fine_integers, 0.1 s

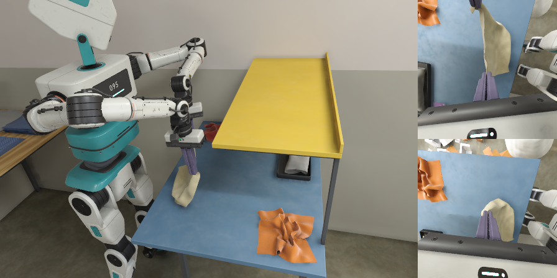R 456 -50 180, 8 4 -100, -100 -5 -8, 2. L 378 125 180, 13 -6 -99, -91 -41 -9, 2. Base. Camera 887 -815 841, -36 77 -52, 92 37 -9
45581,-4951,17974,-22192,21025,-523,176,37812,12525,17967,-26106,16958,-2135,187,0,0,0

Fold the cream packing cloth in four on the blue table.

47894,-3986,15468,-21873,20722,-788,0,40136,13492,15462,-25783,16788,-2397,0,9,-11,-4
